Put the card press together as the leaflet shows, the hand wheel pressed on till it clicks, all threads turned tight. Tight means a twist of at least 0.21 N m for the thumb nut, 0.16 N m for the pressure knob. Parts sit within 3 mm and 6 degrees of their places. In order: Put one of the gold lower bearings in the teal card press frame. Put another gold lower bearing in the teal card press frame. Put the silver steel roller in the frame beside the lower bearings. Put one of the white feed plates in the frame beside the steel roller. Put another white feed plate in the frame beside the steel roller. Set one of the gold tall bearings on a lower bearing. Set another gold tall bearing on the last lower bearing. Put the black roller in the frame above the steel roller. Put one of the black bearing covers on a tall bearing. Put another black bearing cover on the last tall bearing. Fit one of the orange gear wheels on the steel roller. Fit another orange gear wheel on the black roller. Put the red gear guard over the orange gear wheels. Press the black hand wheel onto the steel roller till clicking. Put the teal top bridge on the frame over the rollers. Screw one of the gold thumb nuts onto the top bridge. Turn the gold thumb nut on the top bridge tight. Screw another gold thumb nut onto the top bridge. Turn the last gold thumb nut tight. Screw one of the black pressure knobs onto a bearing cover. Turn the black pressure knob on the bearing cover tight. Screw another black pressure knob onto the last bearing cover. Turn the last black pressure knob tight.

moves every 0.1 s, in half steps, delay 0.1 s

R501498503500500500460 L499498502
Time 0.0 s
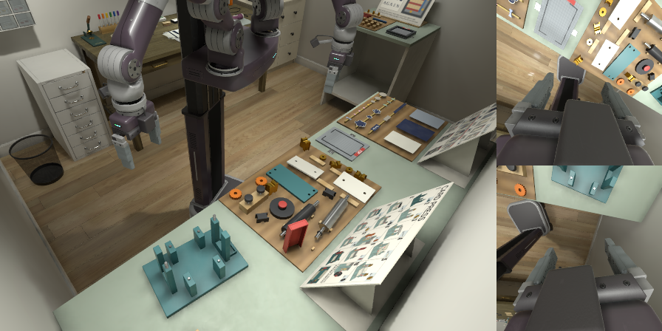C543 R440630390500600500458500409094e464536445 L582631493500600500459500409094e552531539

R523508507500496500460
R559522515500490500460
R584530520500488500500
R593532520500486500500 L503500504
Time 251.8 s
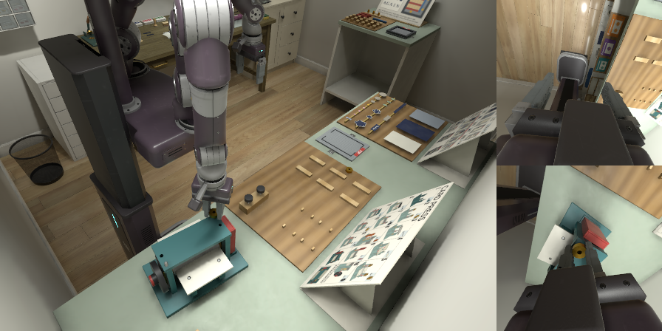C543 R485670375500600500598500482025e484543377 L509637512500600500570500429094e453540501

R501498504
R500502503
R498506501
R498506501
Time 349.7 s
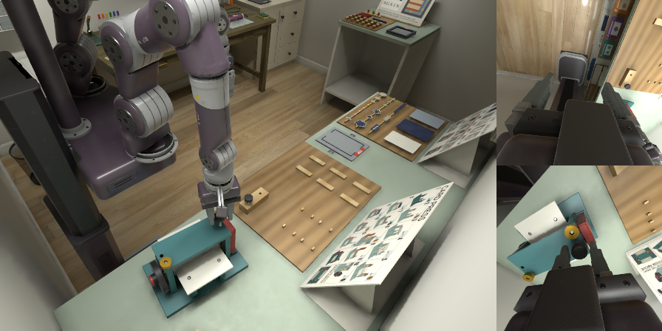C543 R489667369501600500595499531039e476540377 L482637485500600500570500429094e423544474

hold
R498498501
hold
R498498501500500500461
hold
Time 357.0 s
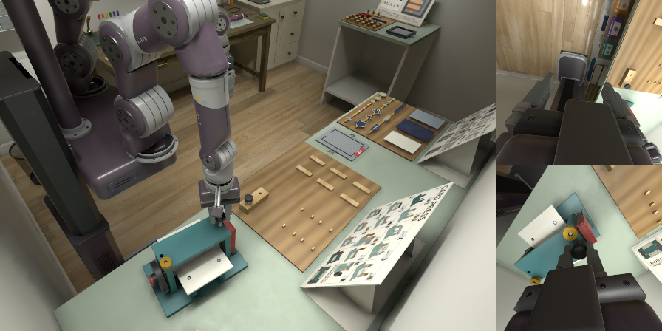C543 R489667369500600500600500499028e476541377 L482637485500600500570500429094e423544474

R496500501500608500500e516498488
R497500502500608500500 Le499504498
R497500502502606499500e515500489
R497500502502608499500
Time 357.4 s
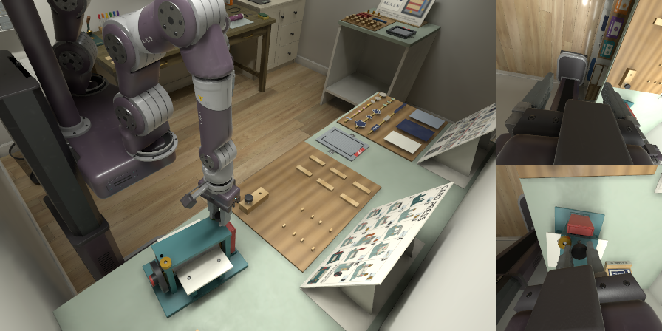C543 R489667369501600500567499425028e479540375 L482637485500600500570500429094e423545474

R498500501501606502500
R500500503501606502500
R500500503503606500500
R500500503503606500500
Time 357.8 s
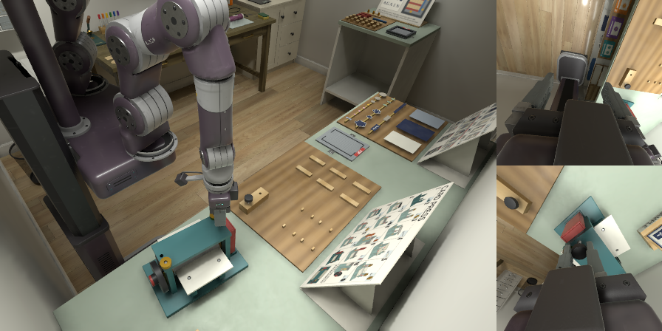C543 R489667369501600499489499401028e480540375 L482637485500600500570500429094e423545474

R500500503503604500500
R502500503504606499500
R502500503504606499500
R502500503503608498500
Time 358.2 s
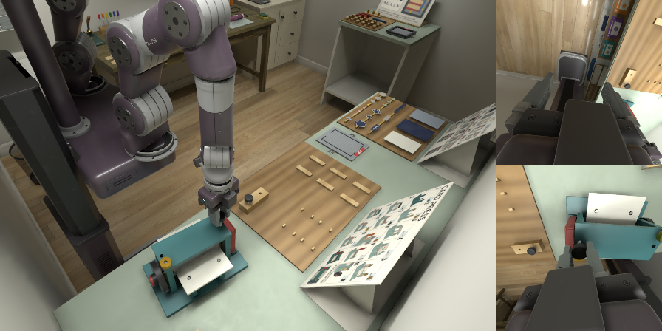C543 R489667369499600499419499441028e481540374 L482637485500600500570500429094e423545474

R504500502503606498500
R504500502503606498500
R504500502502604496500
R506500501502606496500
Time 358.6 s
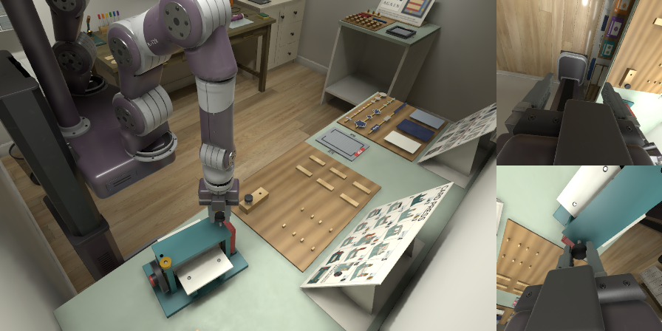C543 R488667369499600499402499519028e481540375 L482636485500600500570500429094e423545474

R506500501502608496500
R506500501502606496500
R506500501502604496500
R507500500502606496500
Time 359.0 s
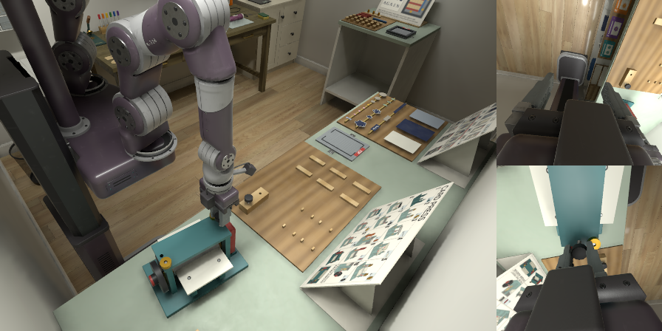C543 R488667370500600500448500586028e481540374 L482636485500600500570500429094e423545474

R506500498502606499500
R506500498502606499500
R506500498502598496511
R506500498502558496500
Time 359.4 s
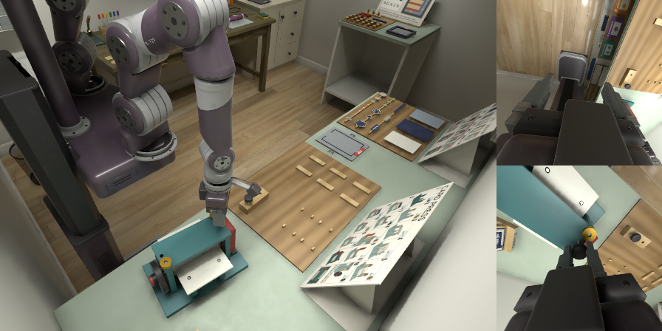C543 R489667369501600500531500595039e480540375 L482637485500600500570500429094e423545474

R503500500502512499500
R498498501500460500500
R497498502498416501500
R497498502497400500500
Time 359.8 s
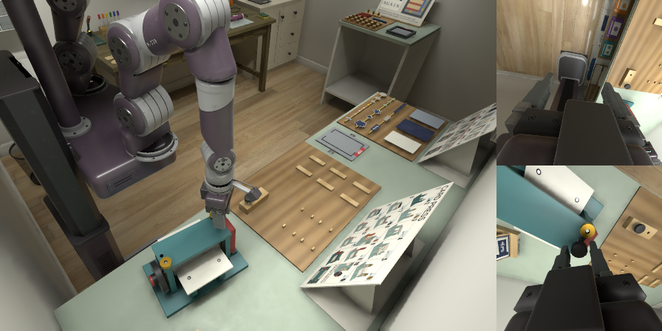C543 R489667369500600500492500600039e481540374 L482637485500600500570500429094e423545474

R497498502499398498500
R497498502499398498500
R497498502497398500500
R497498502498400501500
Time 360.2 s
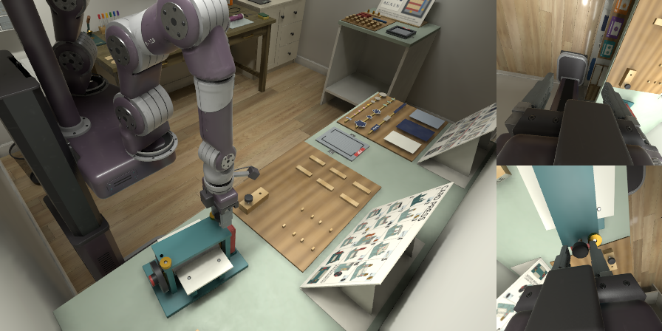C543 R489667370501600500430501571039e480540375 L482637485500600500570500429094e423545474

R496500501498402501500
R496500501499400498500
R497498502499400498500
R496498501498400501500
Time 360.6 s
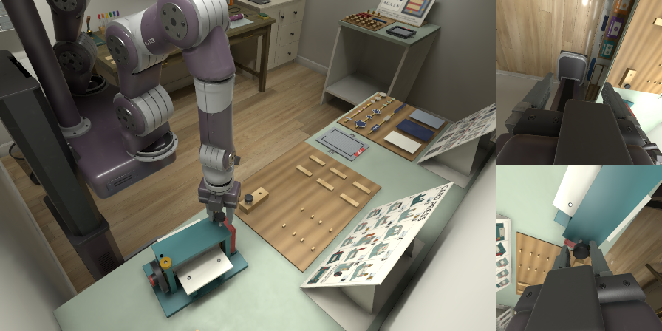C543 R489667370501600500400501502039e480540375 L482637485500600500570500429094e423545474

R496498501498400501500
R498500501499400498500
R498500501499400498500
R494498502498400501500
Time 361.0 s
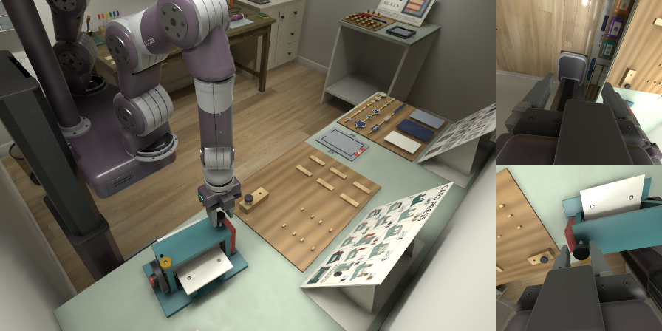C543 R489667369501600500429501430039e480541375 L482637485500600500570500429094e423545474

R494498502498400501500
R497500500499400498500
R497500500499402498500
R496498501497400500500e503498498 Le500502500
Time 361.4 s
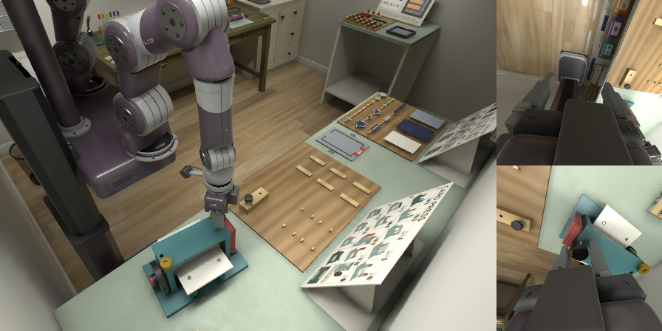C543 R489667370501600500508500400039e479541375 L482637485500600500570500429094e423545474

R496498501497400500500
R497498500500398500500
R497498500500400500500
R494498499497402500500
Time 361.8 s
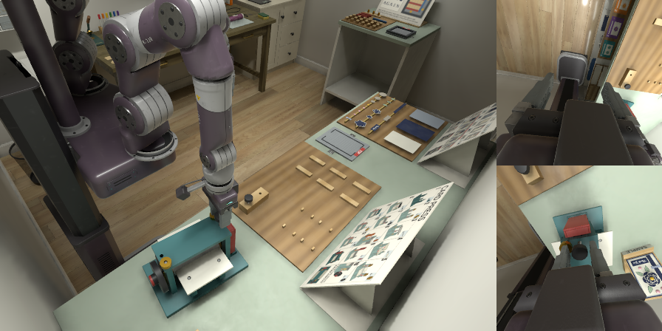C543 R489667370501600501570500429039e478541376 L482637485500600500570500429094e423545474

R496498501499402498500
R497500500500400500500
R497500500500398500500e487502507
R498498501499398498500 Le502500499
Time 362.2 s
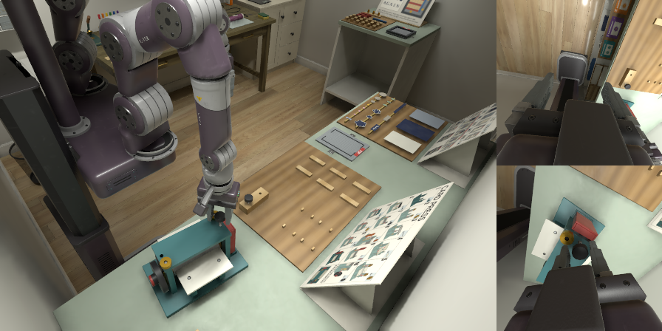C543 R489668369500600500600500498039e477541377 L482637485500600500570500429094e423545474

R498496501499406498500e484502509 Le503494500
R497498500500444500500
R496500501500482500500
R500498500
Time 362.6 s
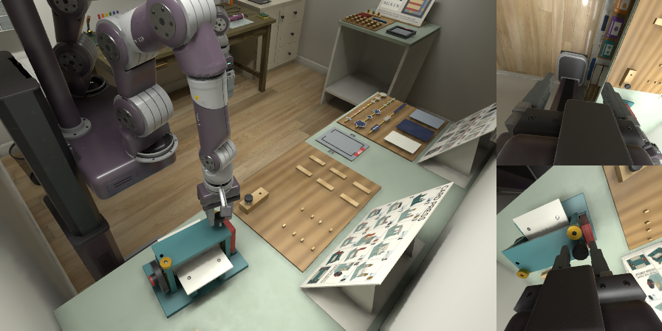C543 R489667370500600500590500543039e475542378 L482637485500600500570500429094e423545474

hold
hold
hold
R496498501500500500461
R496498501500508500500
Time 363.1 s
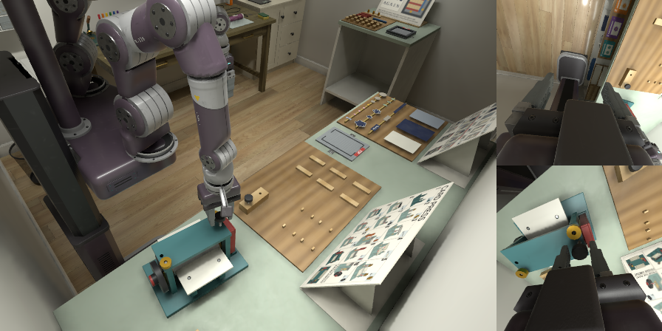C543 R489667370501600500590499543029e475542378 L482637485500600500570500429094e423545474

R496498501500544500500
R496498501500582500500
R496498501500598500500
R496498501501602502500e513498491
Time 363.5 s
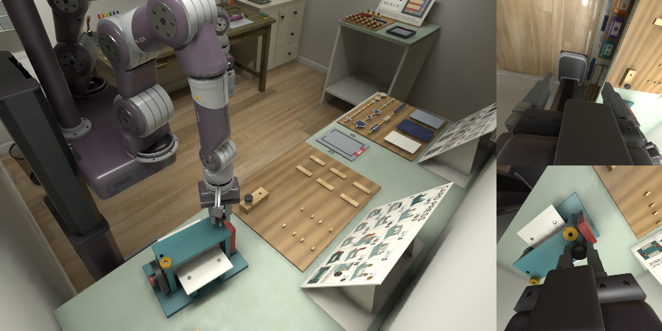C543 R489667370501600500600499501028e476541378 L482637485500600500570500429094e423545474

R496498501503602500500
R497498502502604499500
R497498502501602502500
R497498502501602502500
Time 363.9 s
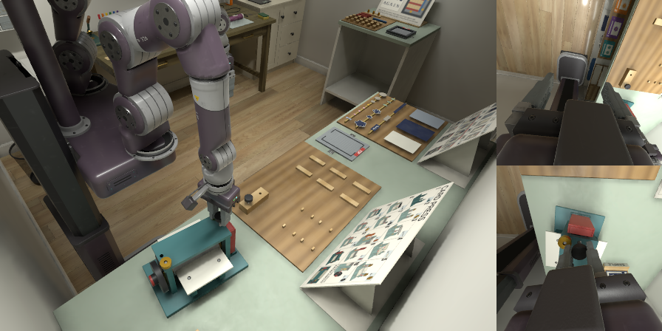C543 R489667369501600500564499423028e479541376 L482637485500600500570500429094e424544474

R497498502501600502500
R500498503503602500500
R500498503503602500500
R500498503503600500500
